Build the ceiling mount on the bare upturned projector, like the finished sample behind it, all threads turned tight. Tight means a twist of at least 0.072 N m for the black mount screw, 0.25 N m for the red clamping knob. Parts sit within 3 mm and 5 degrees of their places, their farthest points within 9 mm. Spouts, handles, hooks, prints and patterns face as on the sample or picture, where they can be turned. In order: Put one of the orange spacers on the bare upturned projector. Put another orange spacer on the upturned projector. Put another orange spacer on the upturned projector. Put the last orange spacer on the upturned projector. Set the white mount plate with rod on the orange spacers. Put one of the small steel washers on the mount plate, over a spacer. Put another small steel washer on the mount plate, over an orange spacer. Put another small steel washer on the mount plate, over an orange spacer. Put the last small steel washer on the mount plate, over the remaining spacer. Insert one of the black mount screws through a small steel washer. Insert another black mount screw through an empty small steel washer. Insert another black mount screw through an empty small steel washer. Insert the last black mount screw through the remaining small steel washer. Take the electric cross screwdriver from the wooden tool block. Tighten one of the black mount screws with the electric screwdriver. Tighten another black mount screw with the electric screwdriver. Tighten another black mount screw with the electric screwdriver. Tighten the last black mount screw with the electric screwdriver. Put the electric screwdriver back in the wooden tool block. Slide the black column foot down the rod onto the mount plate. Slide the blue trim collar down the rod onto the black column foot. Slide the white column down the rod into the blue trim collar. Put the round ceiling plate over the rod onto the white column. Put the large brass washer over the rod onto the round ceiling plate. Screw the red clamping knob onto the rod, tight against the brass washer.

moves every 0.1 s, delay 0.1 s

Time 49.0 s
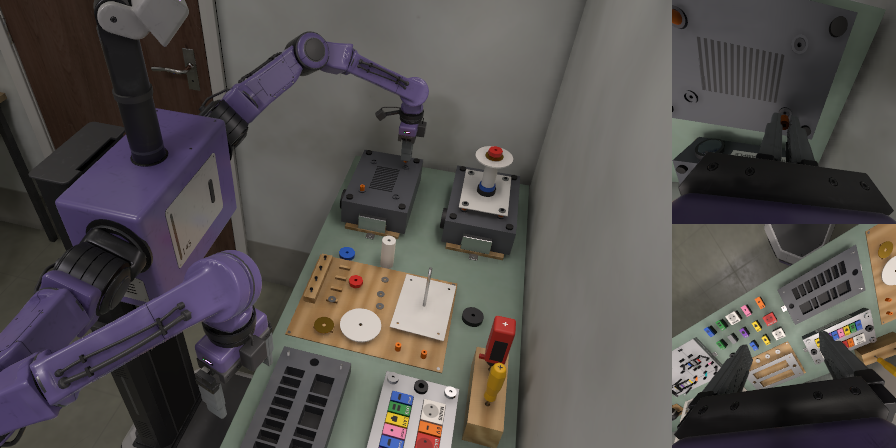C542 R463681367500600500555500584094e389652338 L551740601500600500527500596012e478649579

hold
hold
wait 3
L500507499
L501514499
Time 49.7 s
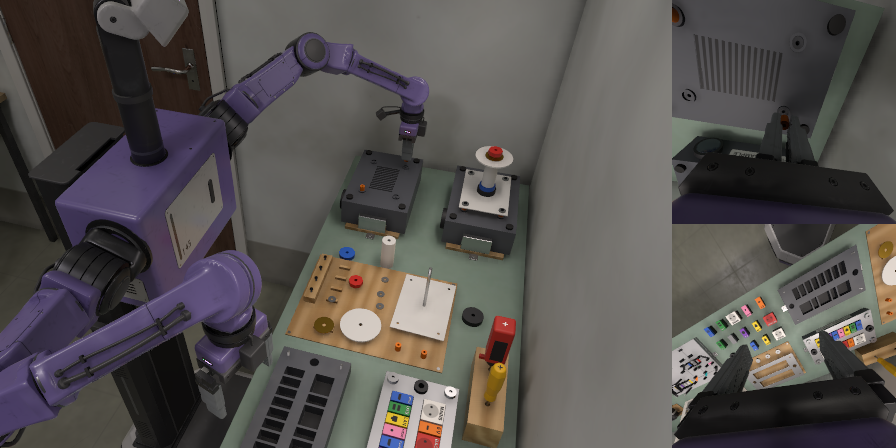C542 R463681367500600500555500584094e389652338 L551740601500600500527500596012e479649579

L501517500
L501515500
L500511501
L500508500
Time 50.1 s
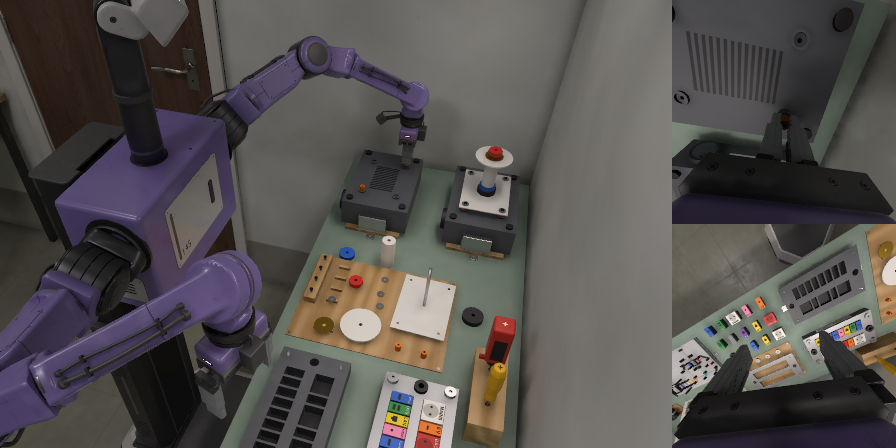C542 R463681367500600500555500584094e389652338 L551744601500600500527500596012e480651578

hold
L500503500
hold
hold
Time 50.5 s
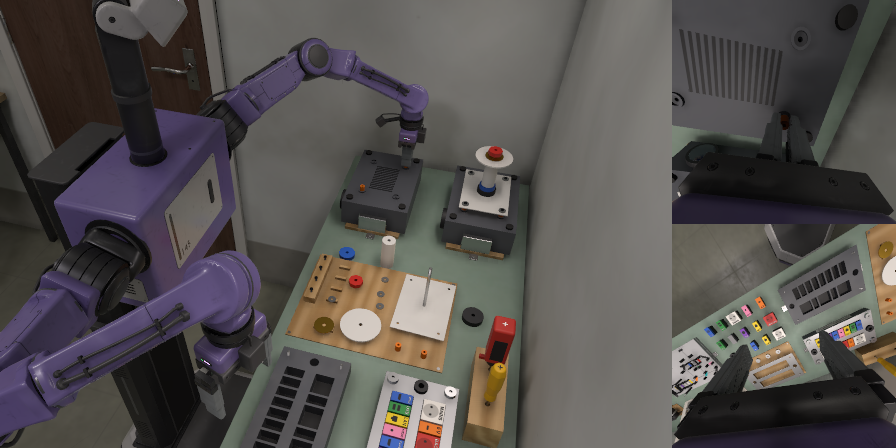C542 R463681367500600500555500584094e389652338 L551746601500600500527500596012e481652578

L500501500
hold
L500500500500500500514
hold
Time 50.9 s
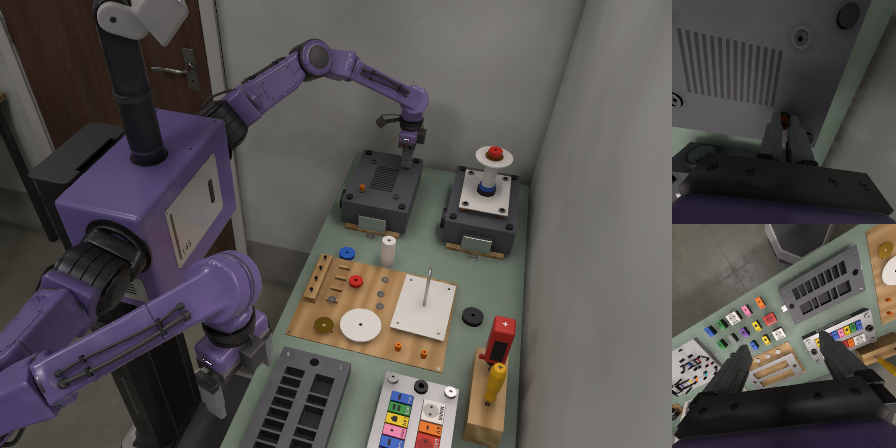C542 R463681367500600500555500584094e389652338 L551747601500600500527500596012e481652578

hold
hold
L500498499
L499489498
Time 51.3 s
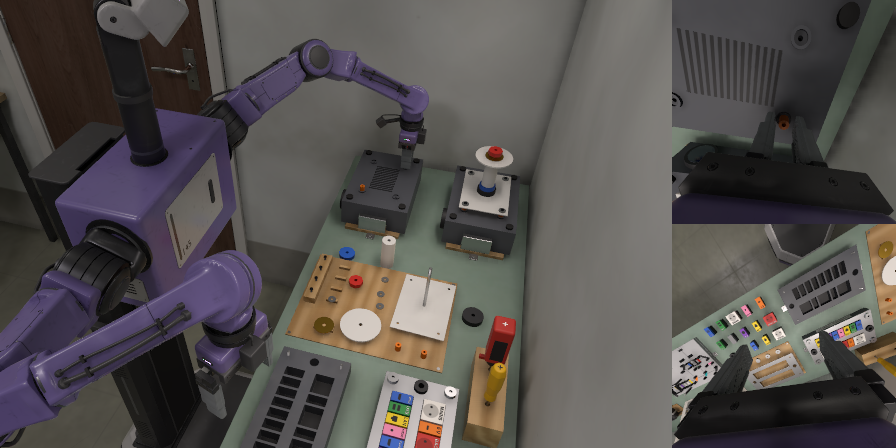C542 R463681367500600500555500584094e389652338 L551747601500600500527500596026e481653578

L500479494e492488503
L500473477e491479501
L501473458e492472496
L501479440
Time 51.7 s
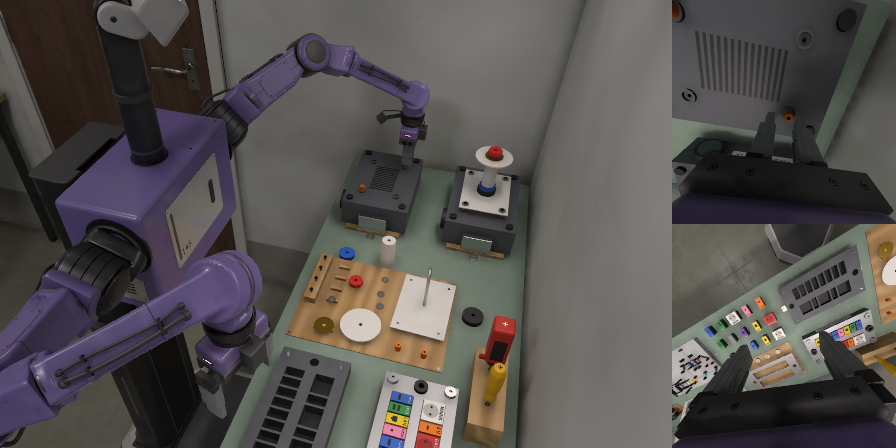C542 R463681368500600500555500584094e389652338 L551741598500600500527500596026e479650578

L502485429
L502491425
L502495423
L501498423e512480472
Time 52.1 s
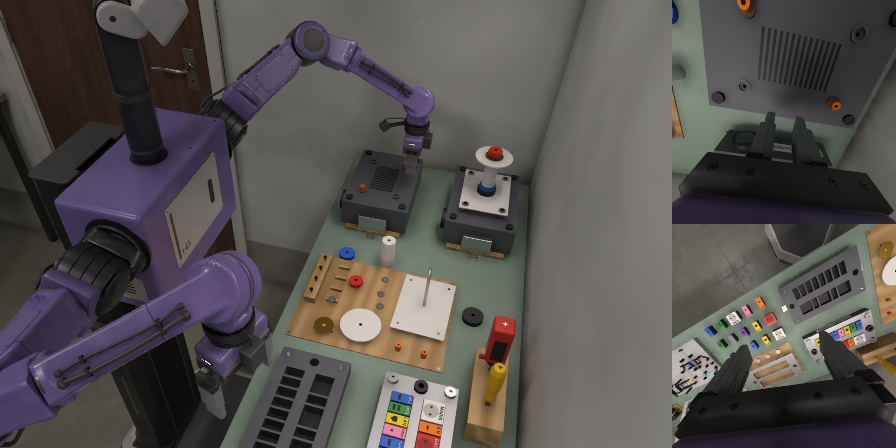C542 R463681367500600500555500584094e389652338 L552737577500600500527500596026e479640574

L501500423e513483470
L500501423e514486468
L499502422e515487465
L498503422
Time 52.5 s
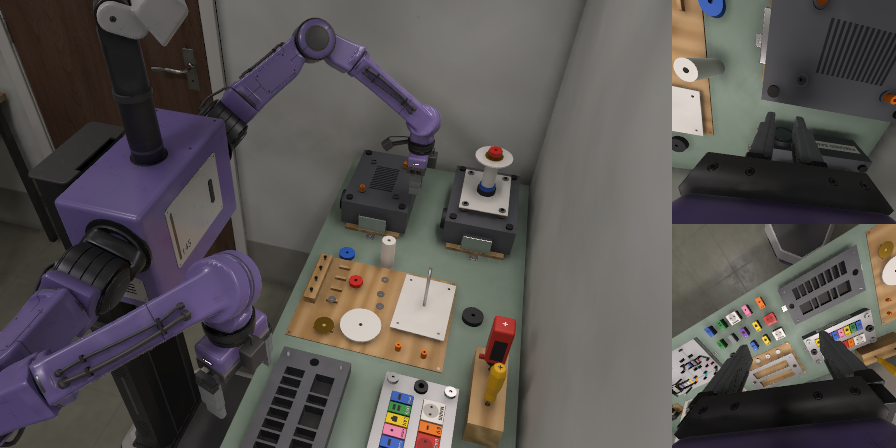C542 R463681367500600500555500584094e389652338 L552736554500600500527500596026e483634565

L496505422
L495507423
L493508423
L492509424
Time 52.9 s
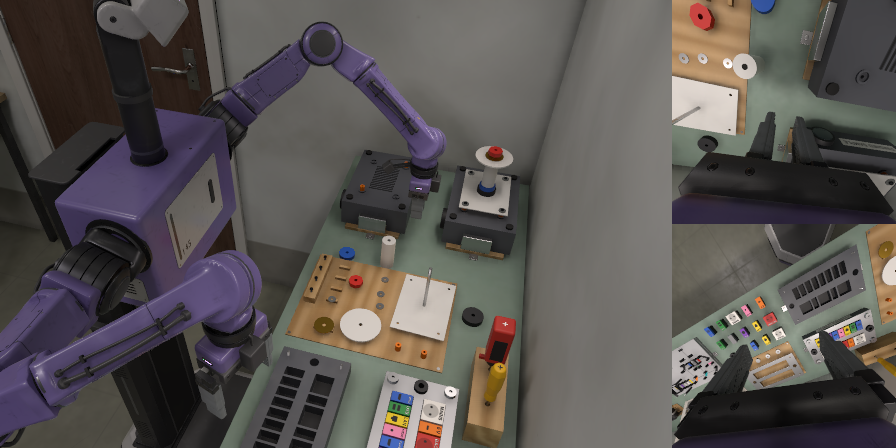C542 R463681367500600500555500584094e389652338 L551738530500600500527500596026e488631552

L490511424e513500456
L489512424e512503456
L487514425e510505455
L486515425e509508453
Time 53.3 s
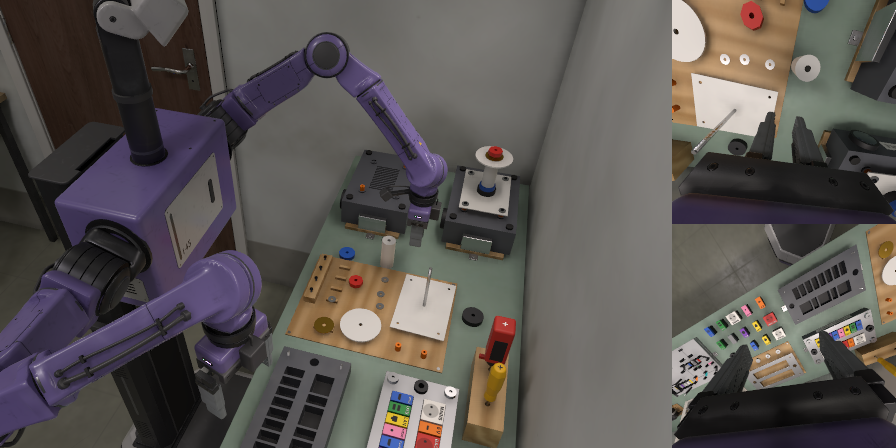C542 R463681367500600500555500584094e389652338 L548741507500600500527500596026e492630538

L484516426
L484517426
L482519427
L482520427
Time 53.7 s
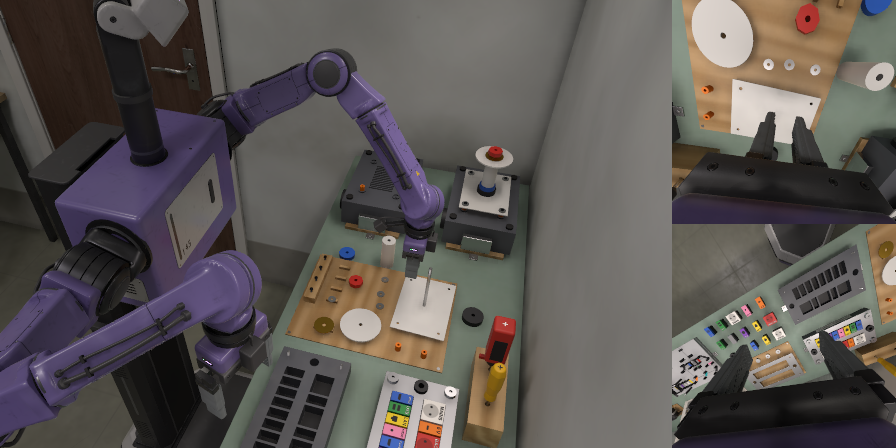C542 R463681367500600500555500584094e389652338 L544746485500600500527500596026e495633523

L482521427
L483523428
L484524431
L486525444
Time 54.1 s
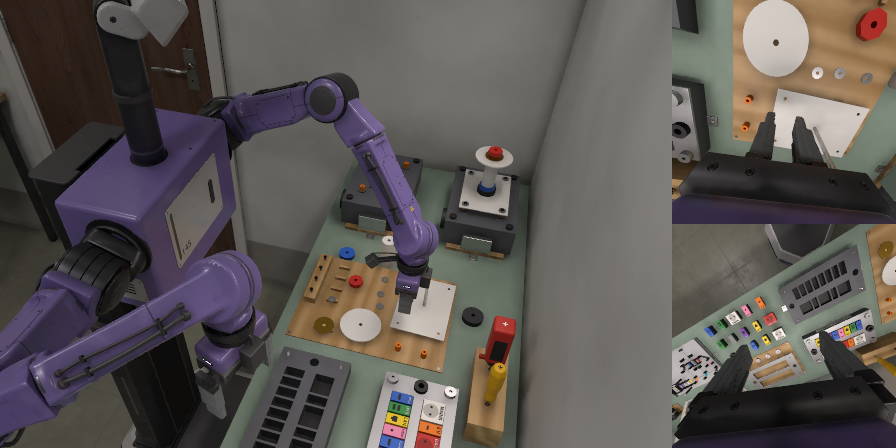C542 R463681367500600500555500584094e389652338 L539753463500600501527500596026e495639507

L489523458
L493517475
hold
hold
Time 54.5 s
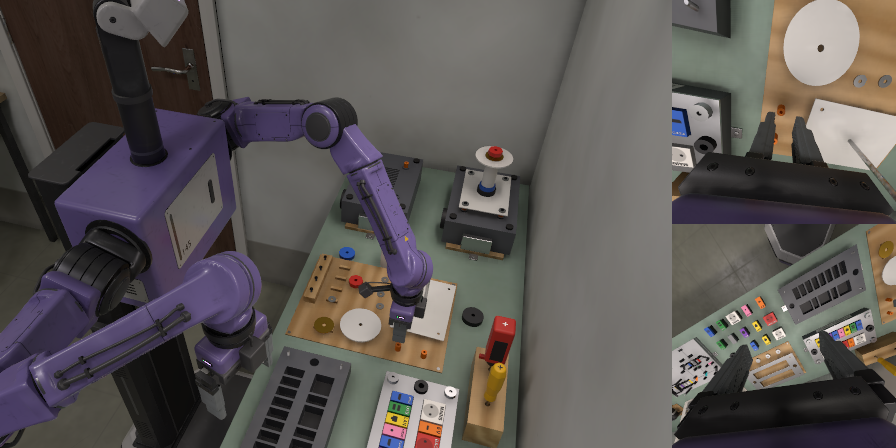C542 R463681367500600500555500584094e389652338 L535759450500600500527500596026e494647496

hold
hold
hold
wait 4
L500509500
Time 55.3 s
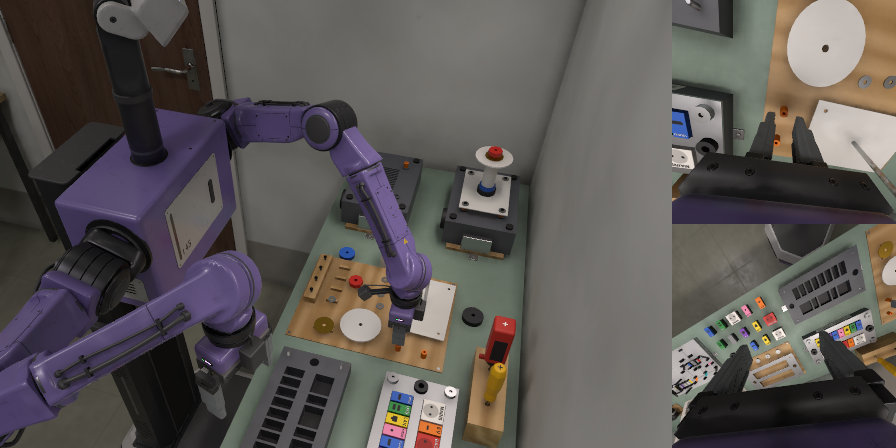C542 R463681367500600500555500584094e389652338 L535760449500600500527500596026e494648495

L500517500e504514500
L500524500
L500525500
L500522501
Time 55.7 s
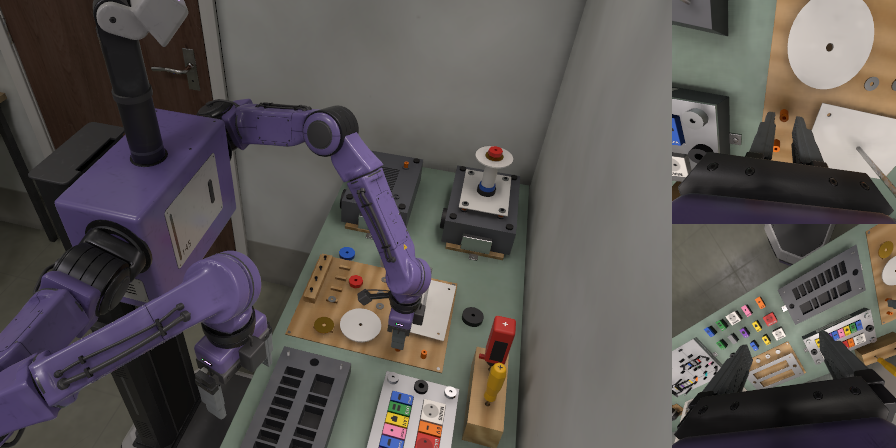C542 R463681367500600500555500584094e389652338 L535764449500600500527500596026e495651495

L500517500
hold
L500505500
hold
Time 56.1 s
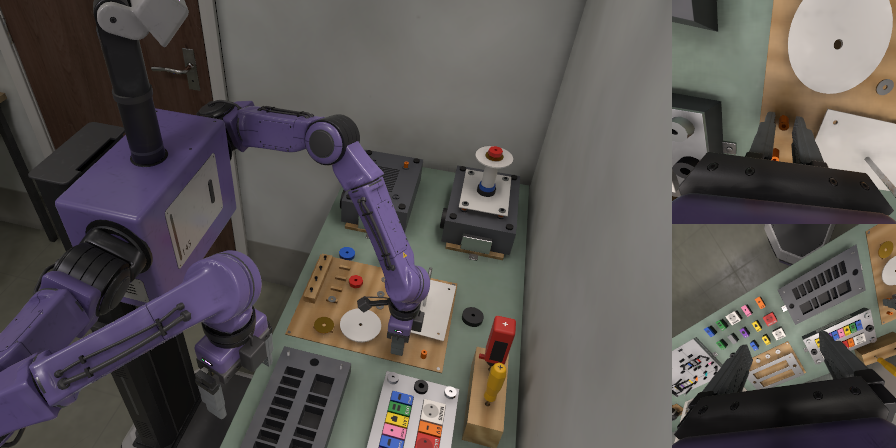C542 R463681367500600500555500584094e389652338 L535770449500600500527500596026e495655494

hold
hold
L500500500500500500474
hold
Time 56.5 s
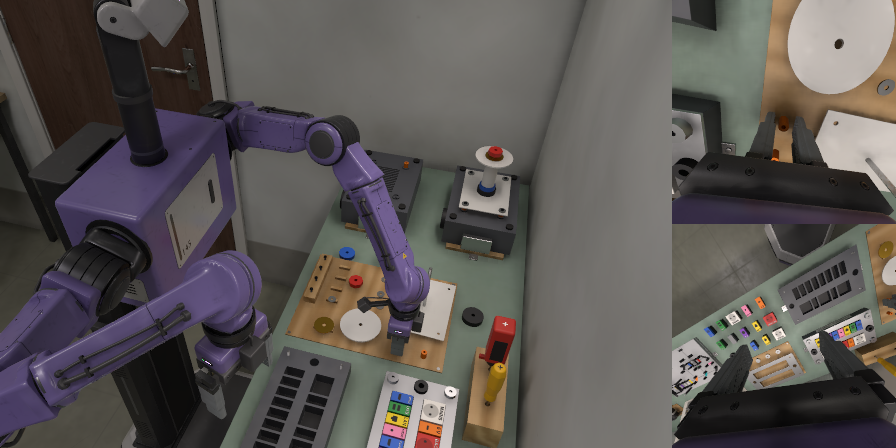C542 R463681367500600500555500584094e389652338 L535770450500600500527500596026e495656494

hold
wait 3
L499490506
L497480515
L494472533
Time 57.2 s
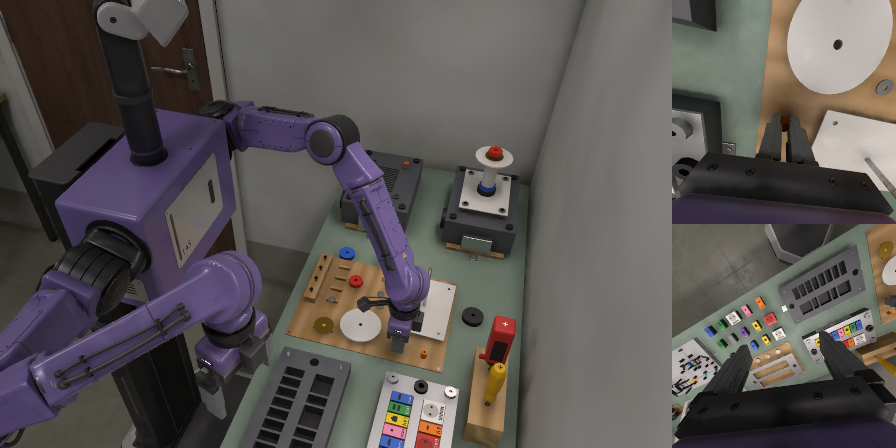C542 R463681367500600500555500584094e389652338 L535769450500600500527500596013e495656494

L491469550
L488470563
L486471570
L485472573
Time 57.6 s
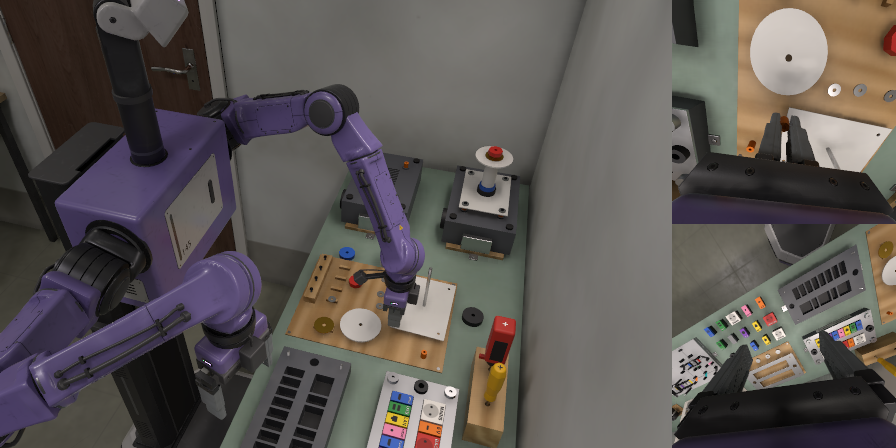C542 R463681367500600500555500584094e389652338 L533760464501600500527500596014e495643502

L485472573e490460552
L486473574
L486474574
L487475575
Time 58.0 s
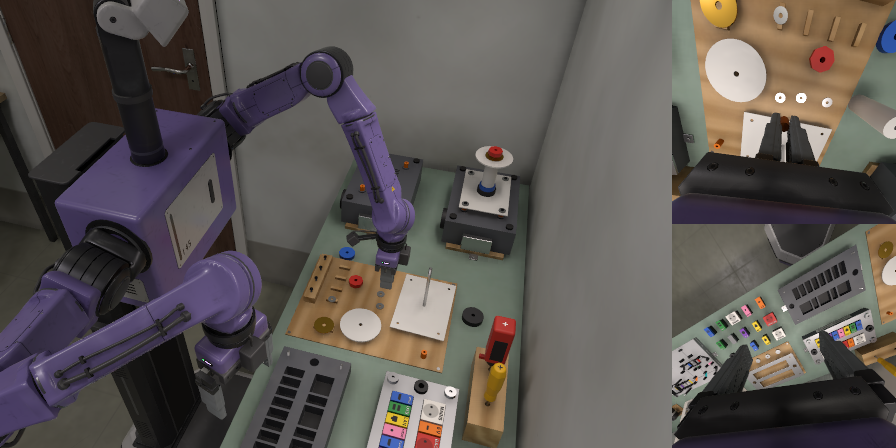C542 R463681367500600500555500584094e389652338 L529751486501600500527500596013e492630517

L487476576
L488478576
L489480577e474483557
L491483577e472488557
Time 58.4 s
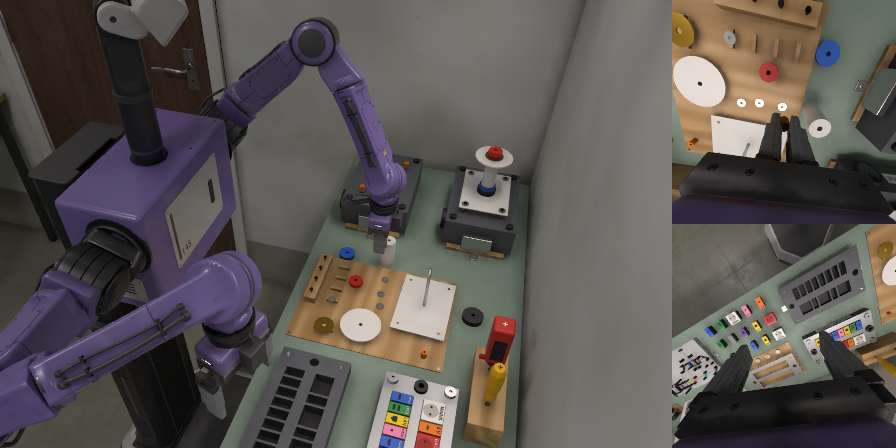C542 R463681367500600500555500584094e389652338 L526744509501600499527500596013e486621534

L493485578e471493556
L495487579e470497553
L496489579e469501551
L498491580e470504548
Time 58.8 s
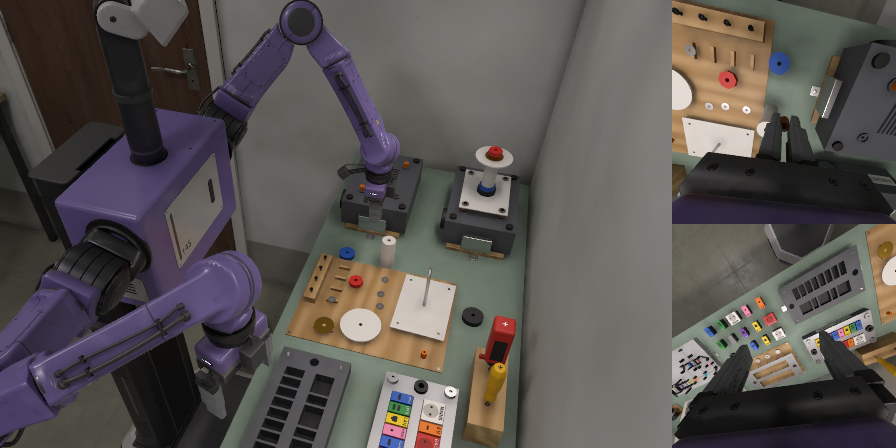C542 R463681367500600500555500584094e389652338 L524739532500600499527501596013e477618551

L499493580e471508544
L500495581e476508535
L501497581e483507524
L503499582e492505513
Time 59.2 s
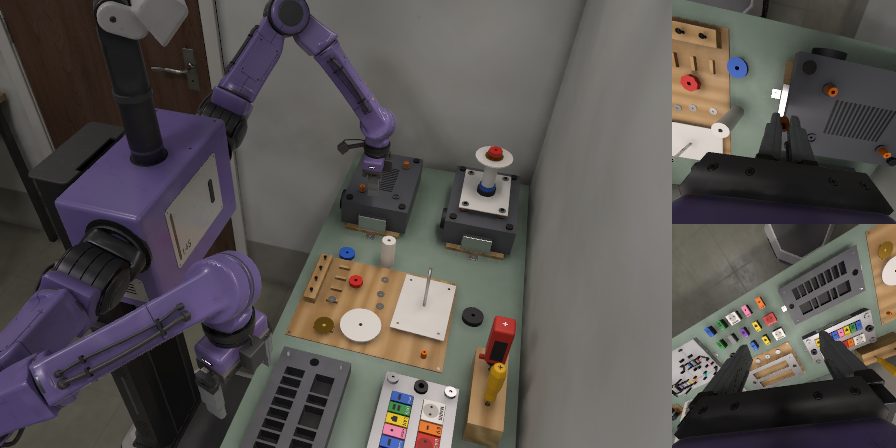C542 R463681367500600500555500584094e389652338 L524737556500600499527501596013e468620566

L504500582e499506507
L505501582e505508505
L505502581e509512506
L505504580e510518511
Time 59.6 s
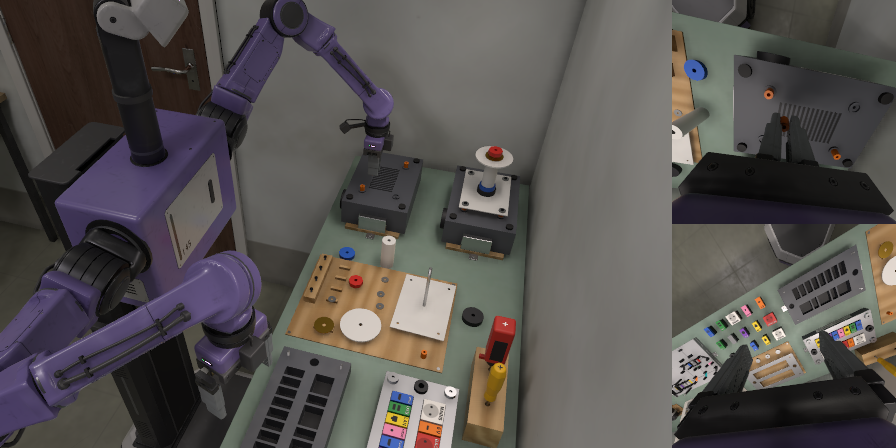C542 R463681367500600500555500584094e389652338 L525737580500600499527501596013e467622570

L505507577
L504511565
L503513550
L502511530
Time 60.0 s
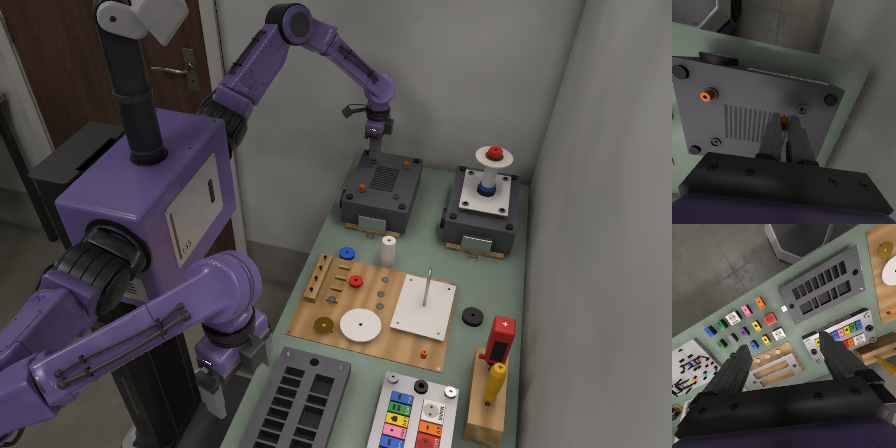C542 R463681367500600500555500584094e389652338 L527739602500600499527501596013e469628574

L501507515
hold
hold
hold
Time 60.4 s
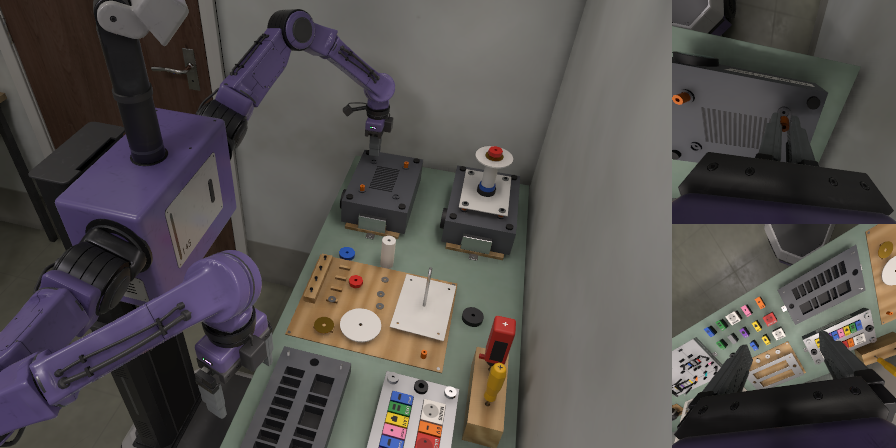C542 R463681367500600500555500584094e389652338 L527741608500600500527500596013e470633577

hold
hold
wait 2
L500507500
L500514500
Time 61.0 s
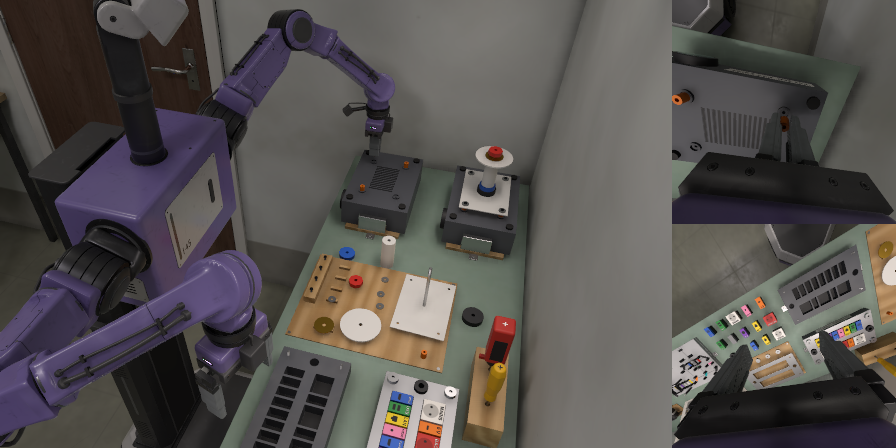C542 R463681367500600500555500584094e389652338 L527742608500600500527500596013e470633578

L500516500
L500514501
L500511501
L499509500
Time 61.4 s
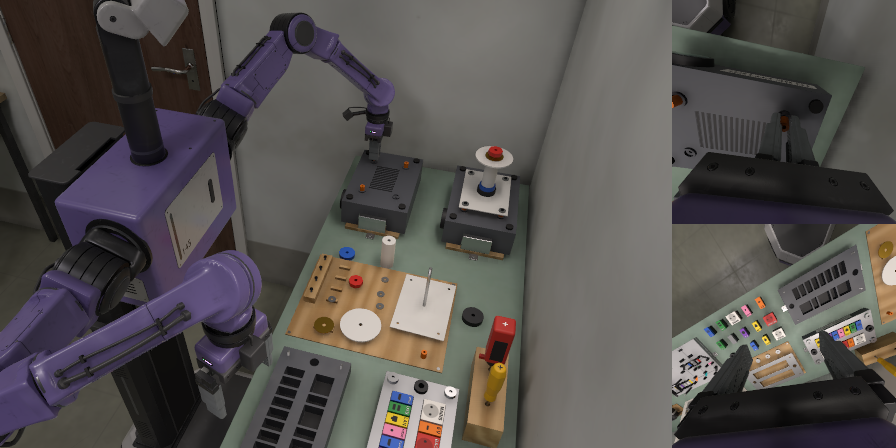C542 R463681367500600500555500584094e389652338 L527746608500600500527500596013e471636578

hold
hold
hold
hold
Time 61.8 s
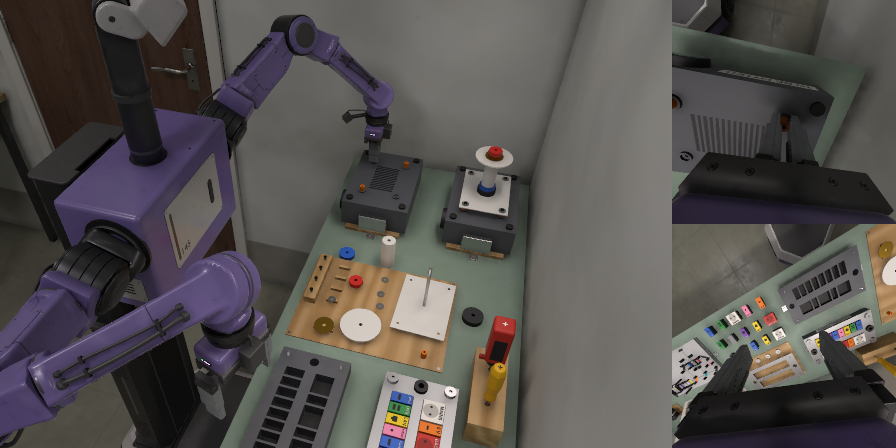C542 R463681367500600500555500584094e389652338 L527747608500600500527500596013e472637579

hold
hold
L500500500
hold
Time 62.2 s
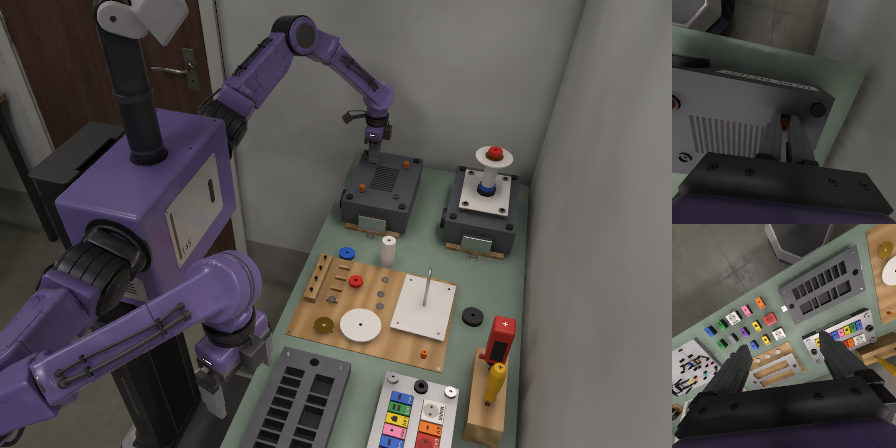C542 R463681367500600500555500584094e389652338 L527748608500600500527500596013e472637579

L501500500500500500513
L500500500
hold
hold
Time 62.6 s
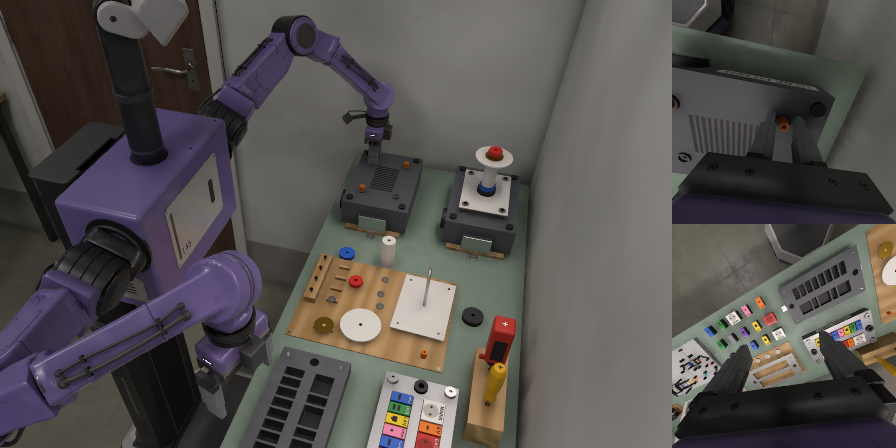C542 R463681367500600500555500584094e389652338 L527748608500600500527500596026e472637579

L500494499
L500483498
L500475486
L501473467
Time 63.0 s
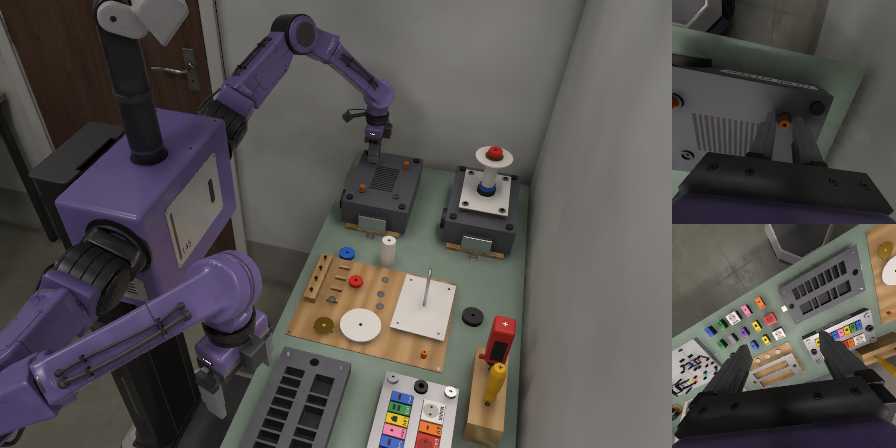C542 R463681367500600500555500584094e389652338 L527746608500600500527500596026e471636578

L501477447
L501483433
L501489426
L501493424
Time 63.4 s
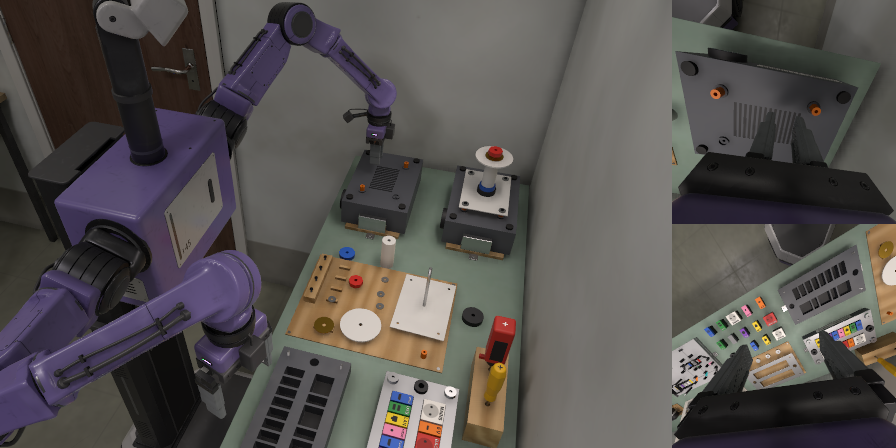C542 R463681367500600500555500584094e389652338 L528739593500600500527500596026e471627571

L501496423500500500503
L501498423
L501500422
L502501422e511489462
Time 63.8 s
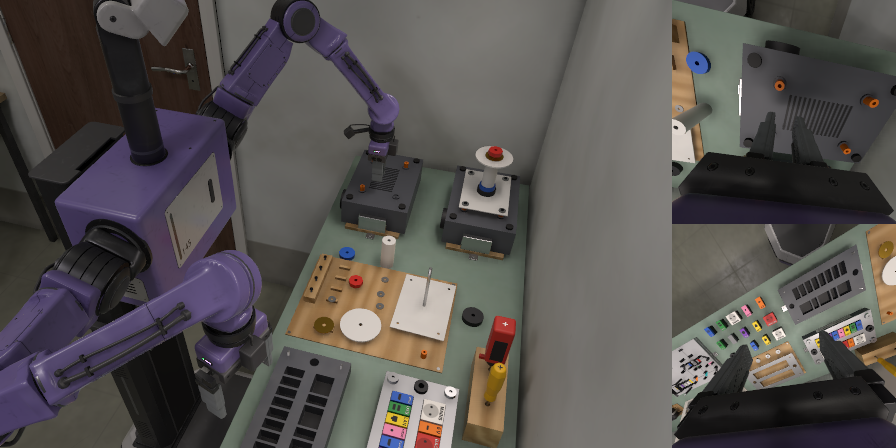C542 R463681367500600500555500584094e389652338 L528737570501600501527499596026e474619559

L503502422e512493462
L505503423e513495461
L506504423e514498458
L507505423e515501456
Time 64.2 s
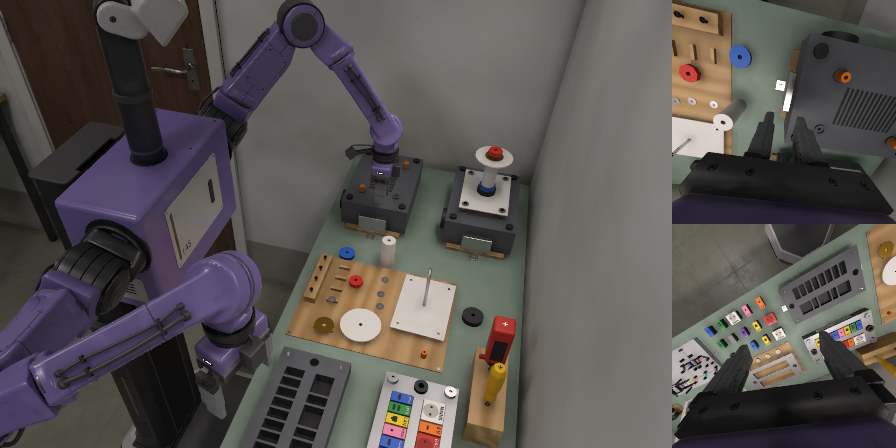C542 R463681367500600500555500584094e389652338 L529738546501600501527499596029e478616547

L508507423e514504454
L510508423e514507454
L511509424e514511454
L512510424e514514454
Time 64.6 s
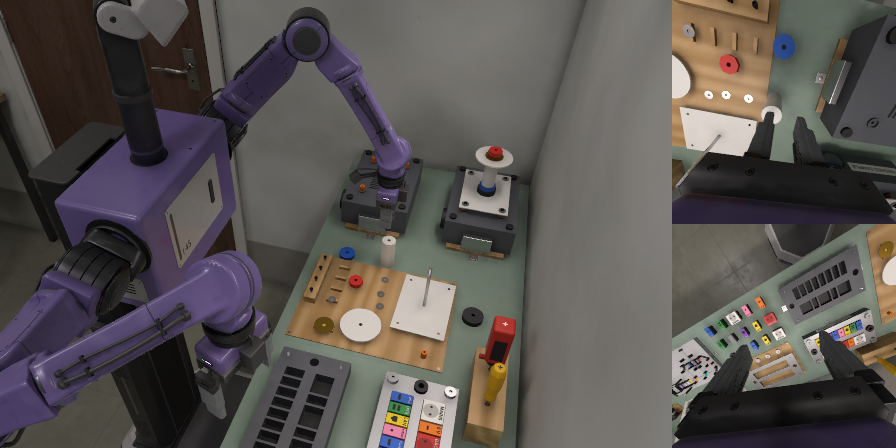C542 R463681367500600500555500584094e389652338 L531740523500600501527499596029e482617532

L514511424e513517454
L515512424e512521454
L517513425e512524455
L518515425e511528456
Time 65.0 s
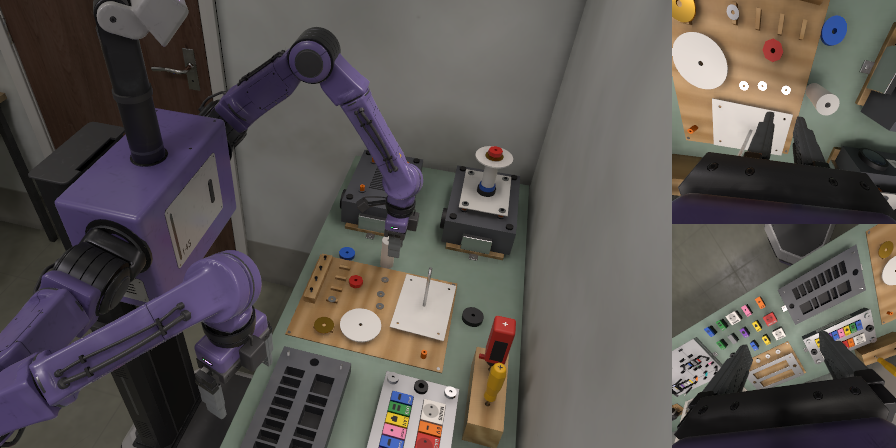C542 R463681367500600500555500584094e389652338 L536743500500600501527499596029e486621518

L519515426e510531457
L519516426
L519517427
L519518427
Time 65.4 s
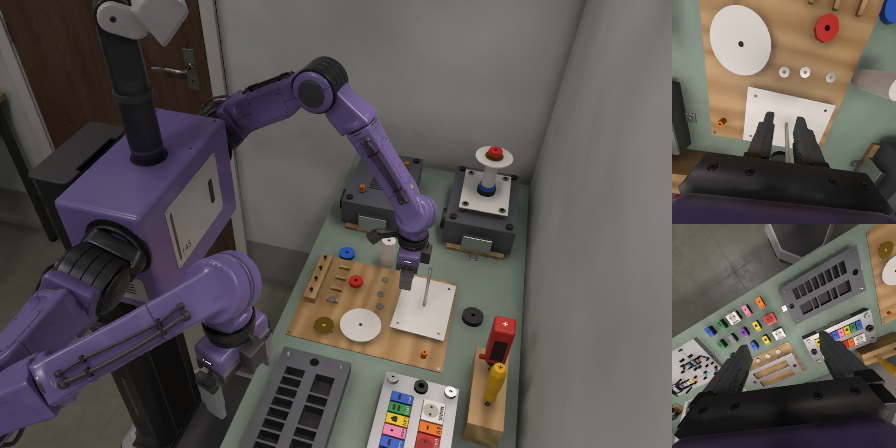C542 R463681367500600500555500584094e389652338 L541748478500600501527499596029e489630504

L519520428
L519522429
L517523436e505559475
L513523450e506556483
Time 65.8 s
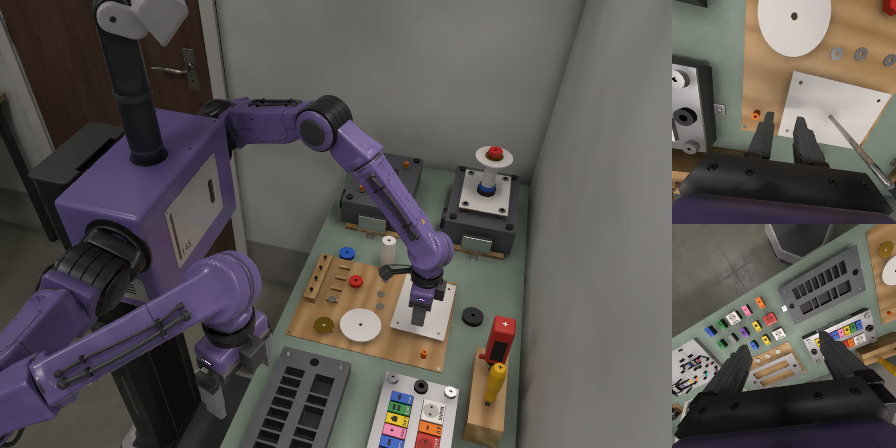C542 R463681367500600500555500584094e389652338 L547754456500600501527499596029e491645493

L510519467
L506513483499500499500
L504506493
hold
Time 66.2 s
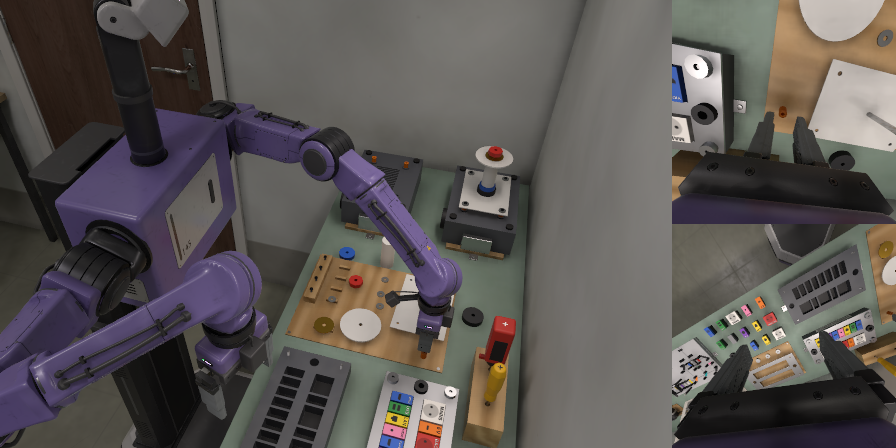C542 R463681367500600500555500584094e389652338 L549760445500600500527500596029e493660488

hold
hold
hold
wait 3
L500508501
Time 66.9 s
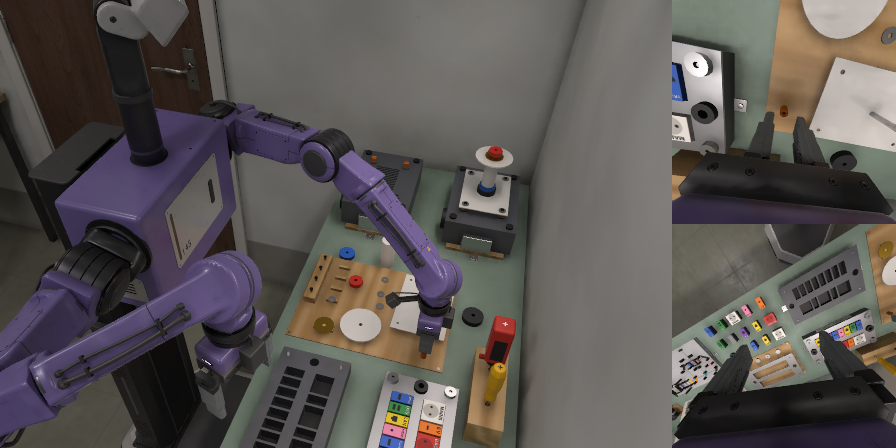C542 R463681367500600500555500584094e389652338 L550760445500600500527500596029e493661488

L500517501
L499524501
L500525500
L500521500
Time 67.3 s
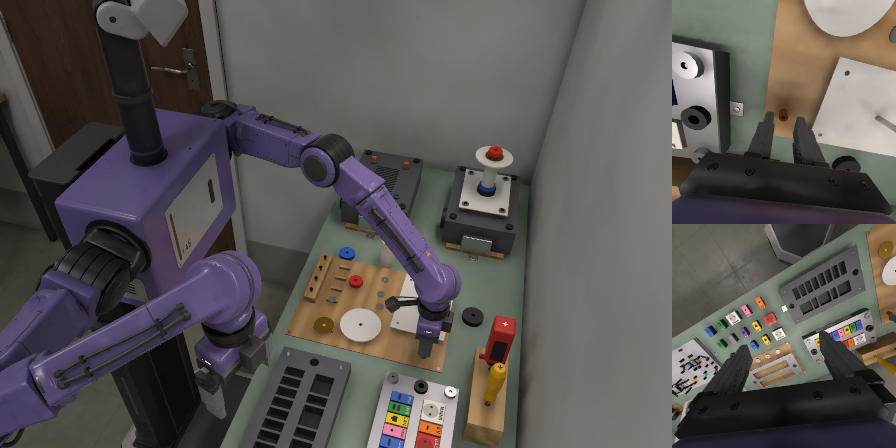C542 R463681367500600500555500584094e389652338 L550764445500600500527500596029e493664488

L500517500
hold
hold
L500502500
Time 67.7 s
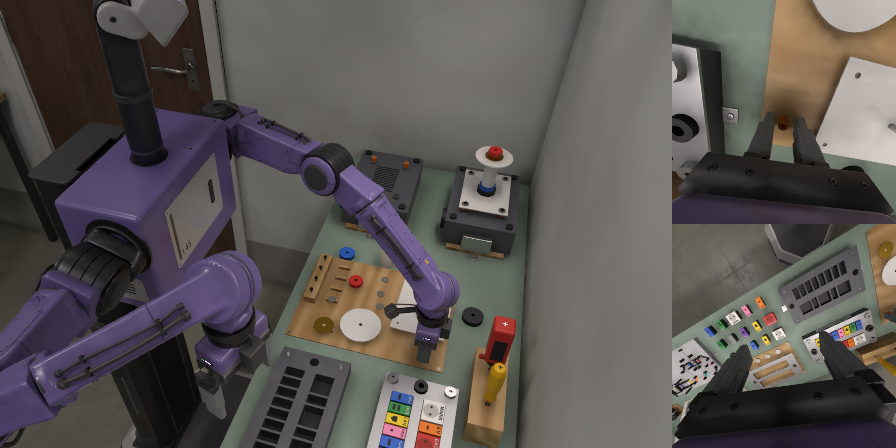C542 R463681367500600500555500584094e389652338 L550770445500600500527500596029e493669488

hold
L500500500500500500471
hold
hold
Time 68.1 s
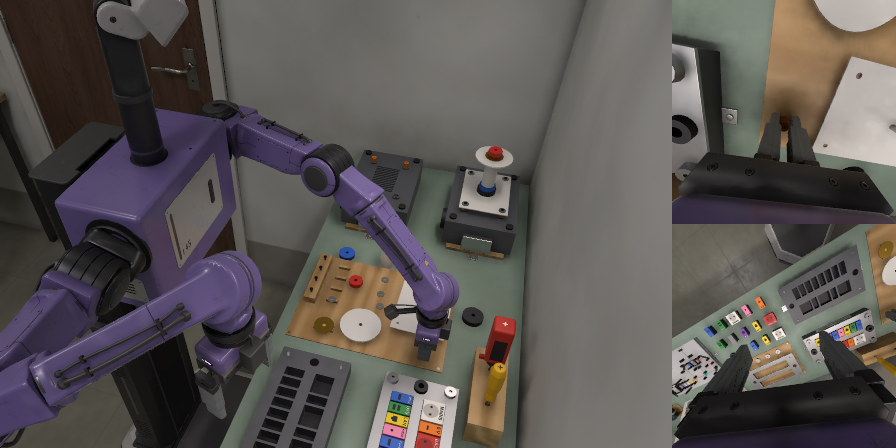C542 R463681367500600500555500584094e389652338 L550770445500600500527500596013e493670488

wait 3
L500487501
L499473505
L496459518
L491453534
